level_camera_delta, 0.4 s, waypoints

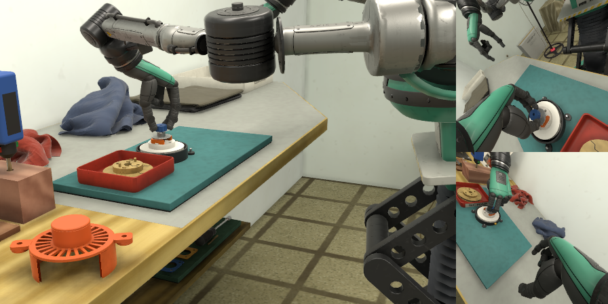R 47 160 1253, 0 100 -1, -100 0 9, 44, tips 15 6 125, 15 87 125, 7 43 74, -10 40 66, -22 39 60. L -138 251 1052, -1 100 1, -74 0 -67, 18, tips 15 -30 124, 24 -62 126, 7 -64 126, -11 -43 56, -22 -42 51. Base. Camera 339, 0 28 96, 100 2 0

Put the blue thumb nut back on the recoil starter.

R499500500500500500501t500500500i500500500m500500500r500500500l500500500 L500500501498465499505t500503500i500496500m500496500r500500500l501500500 B500500500
